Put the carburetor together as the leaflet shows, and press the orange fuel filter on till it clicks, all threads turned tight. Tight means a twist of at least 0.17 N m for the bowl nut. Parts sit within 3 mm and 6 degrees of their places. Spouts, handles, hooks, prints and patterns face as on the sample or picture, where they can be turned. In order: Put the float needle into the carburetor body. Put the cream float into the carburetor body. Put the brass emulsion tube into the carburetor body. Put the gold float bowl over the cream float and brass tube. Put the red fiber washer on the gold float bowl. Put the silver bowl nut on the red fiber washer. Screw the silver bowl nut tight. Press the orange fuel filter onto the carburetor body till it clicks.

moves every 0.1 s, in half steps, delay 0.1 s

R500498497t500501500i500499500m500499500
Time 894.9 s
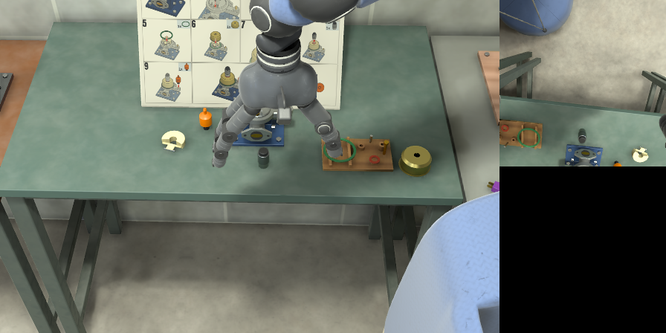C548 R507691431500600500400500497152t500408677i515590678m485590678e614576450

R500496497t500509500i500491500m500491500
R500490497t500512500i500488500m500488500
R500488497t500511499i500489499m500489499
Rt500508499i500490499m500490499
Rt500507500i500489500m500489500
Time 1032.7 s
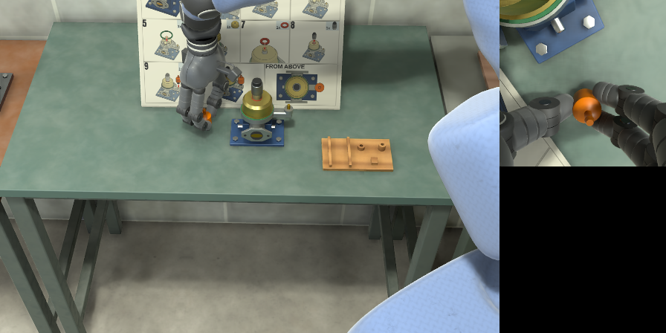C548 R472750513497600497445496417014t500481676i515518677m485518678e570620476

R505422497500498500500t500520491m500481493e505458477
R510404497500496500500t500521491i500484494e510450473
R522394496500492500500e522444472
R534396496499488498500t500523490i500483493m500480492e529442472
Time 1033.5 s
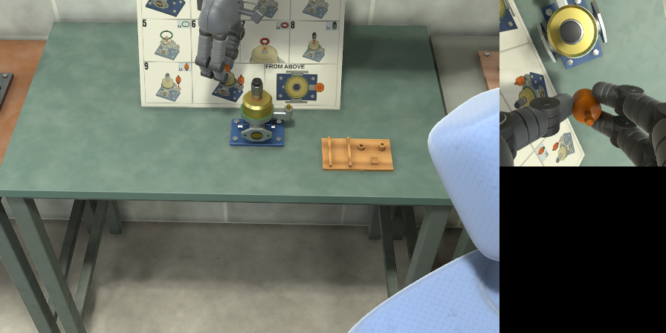C548 R487714512497600496462495408014t500481676i515518677m485518678e586595464

R598458489499464498500e579462493
R601476489497464500500e586480507
R596510490497464500500e585506525
R585540491499468498500e570524536
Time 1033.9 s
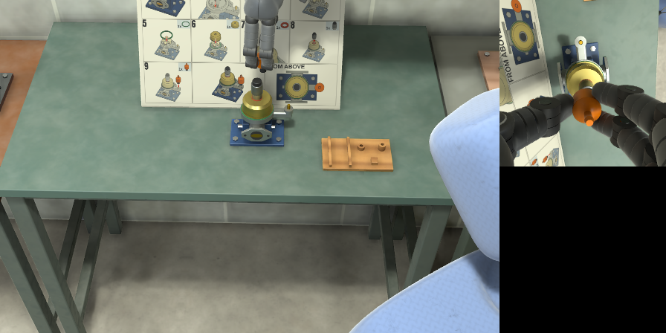C548 R505709510498600495484494401014t500481676i515518677m485518678e601589463

R557564494498478497500
R528570495499488498500
R509560496
R502540496e500534527
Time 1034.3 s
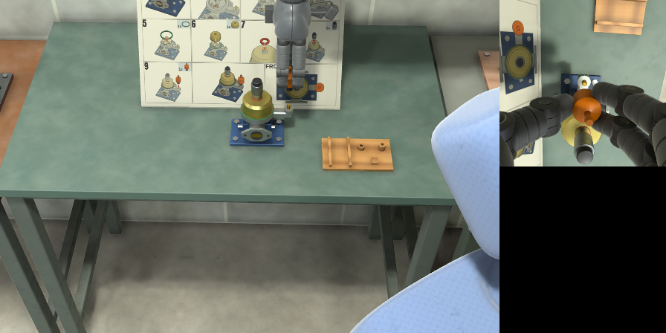C548 R516722509499600494498494400014t500481676i515518677m485518678e611594470

R499518496e500526520
Re498514511
hold
hold
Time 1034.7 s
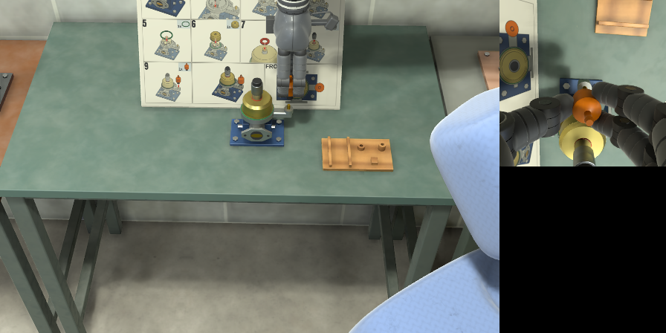C548 R516726509499600494498494400014t500481676i515518677m485518678e612598473

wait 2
R499500498
R498504497
R497506495
R497508495
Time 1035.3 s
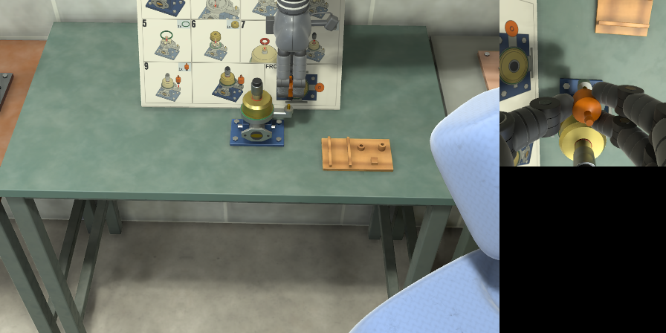C548 R516727509499600494498494400014t500481676i515518677m485518678e612598473

R497508495
R498508494
R499506496
R498506497
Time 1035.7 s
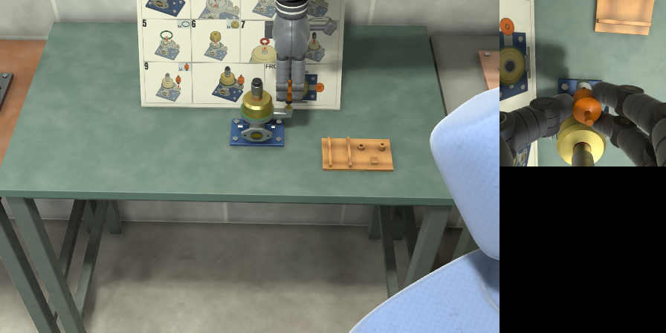C548 R515729508500600494498494400014t500481676i515518677m485518678e612600474

R498508497499498498500
R498508497
R499506498500500500500t500526487m500476489
hold
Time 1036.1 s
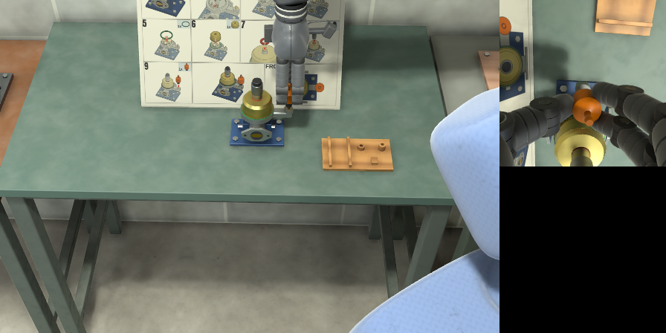C548 R515731508500600493498493400014t500481676i515518677m485518678e610601475

hold
hold
R498500497
R498504497
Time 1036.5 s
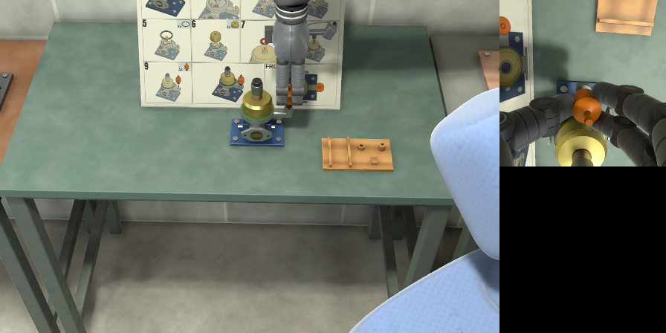C548 R515732508500600493498493400014t500481676i515518677m485517678e611601475

R500508497
R500508497
R499508498
R498510497
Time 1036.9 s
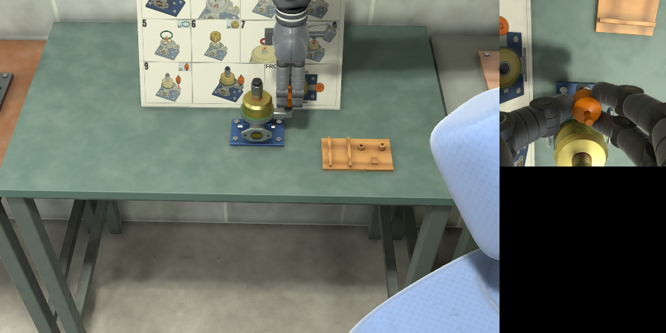C548 R515733508500600493498493400014t500481676i515518677m485517678e611602476

R498514497
R498518497
R499522498m500478491
R500526497
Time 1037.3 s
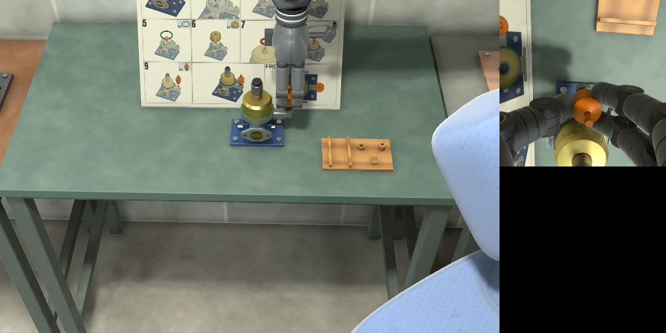C548 R515733508500600493498493400013t500482675i515517677m485517677e611602476

R500530497
R499532496
R499532496
R499498498
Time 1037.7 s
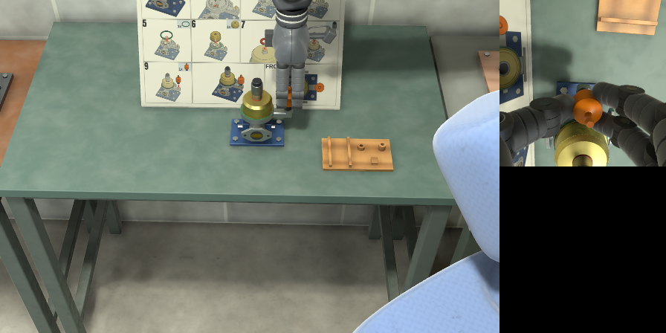C548 R515734508499600494498493400013t500482674i515518676m485517677e611603477

hold
hold
hold
hold
hold
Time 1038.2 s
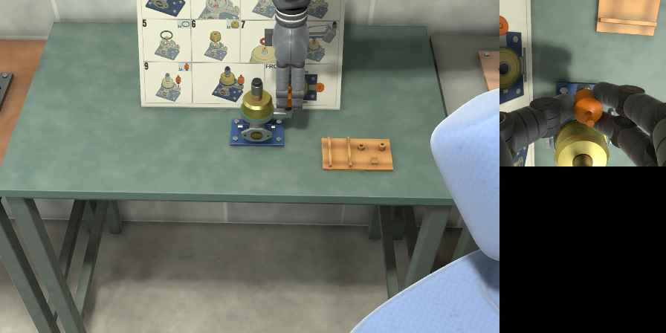C548 R515733508500600493498493400013t500482675i515518677m485518678e611603476

R499498496
R499494496
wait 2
Rt500514495i500489497m500488496
Rt500501500i500499500m500499500
Rt500499500i500501500m500501500
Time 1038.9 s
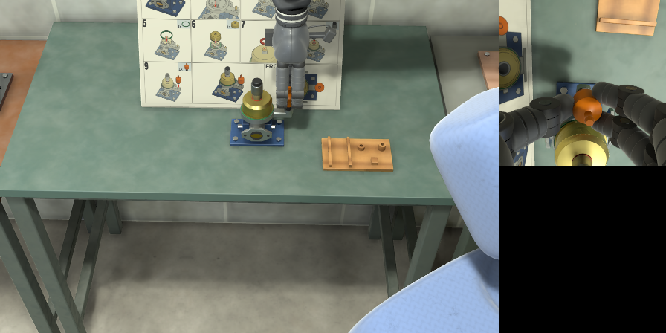C548 R515733508500600493498493400014t500481675i515518677m485518678e611602476

Rt500498499i500503499m500503499
Rt500497499i500504499m500504499
Rt500494500i500507500m500508500
Rt500492501i500507501m500508500
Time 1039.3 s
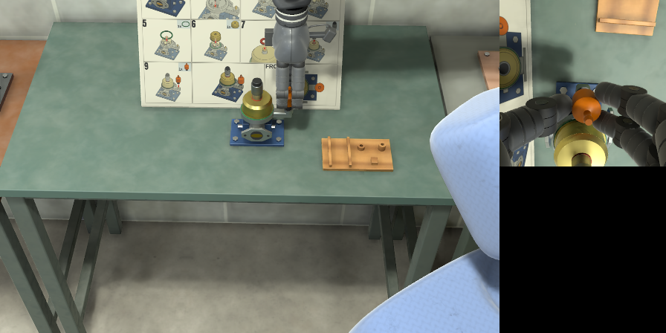C548 R515733508500600493498493400022t500478675i515522677m485522677e611602476

Rt500495501m500505500
Rt500497501m500502500
hold
R498488497
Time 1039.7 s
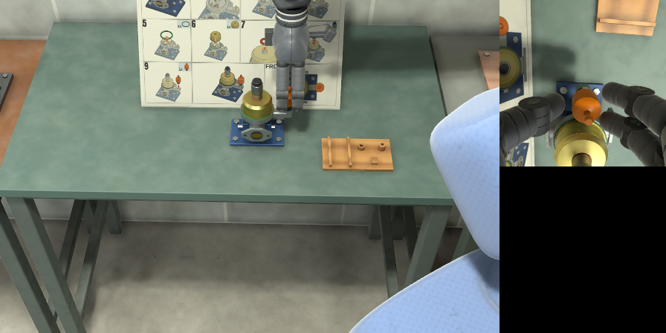C548 R515733508500600493498493400034t500471676i515528678m485528678e611602476

R498468497
R499442496
R499422491e503462470
R498414477502500499500
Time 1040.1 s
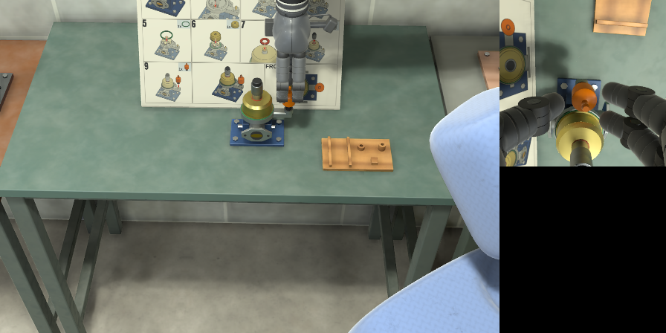C548 R515725508500600493498493400034t500471676i515528678m485528678e612600474

R495420452506500498500
R495436435507500500500
R497454431507500500500
R498470442504500499500
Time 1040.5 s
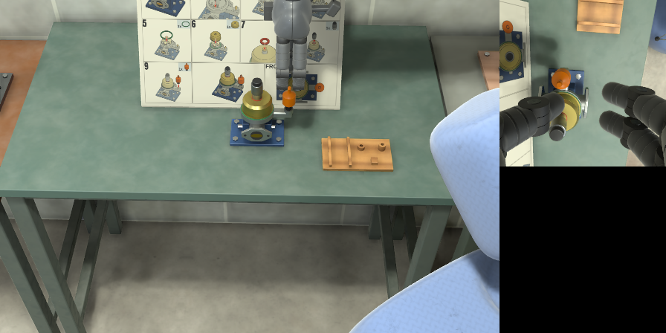C548 R515710498500600498498498400034t500471676i515528678m485528678e615590466

R497480458503500498500e500482483
R497488472502500499500
hold
hold
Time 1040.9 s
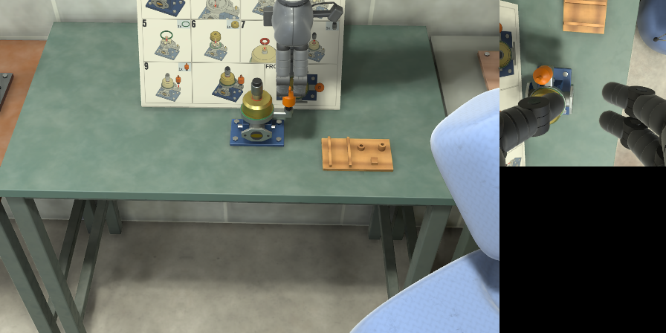C548 R515707490500600500498500400034t500471676i515528678m485528678e617585462

hold
hold
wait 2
R497498495
hold
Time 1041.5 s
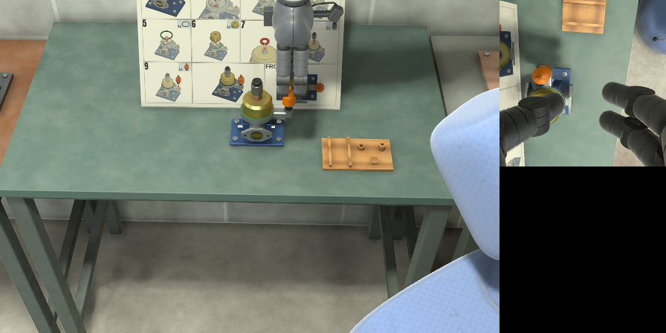C548 R515707491500600500498500400034t500471676i515528678m485528678e617585462

hold
hold
hold
hold
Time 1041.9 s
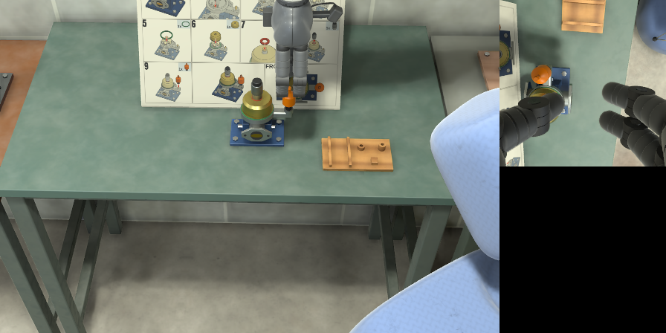C548 R515707490500600500498500400034t500471676i515528678m485528678e617585462

hold
hold
hold
hold
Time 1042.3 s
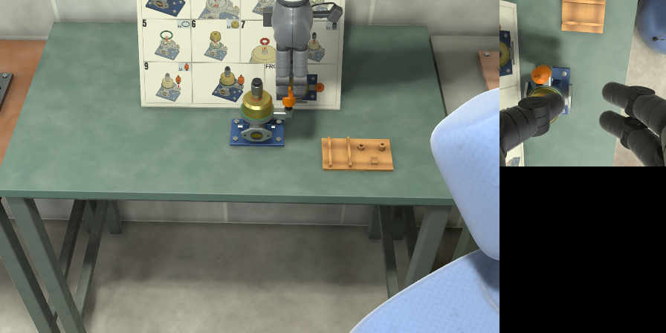C548 R515707490500600500498500400034t500471676i515528678m485528678e617585462

done
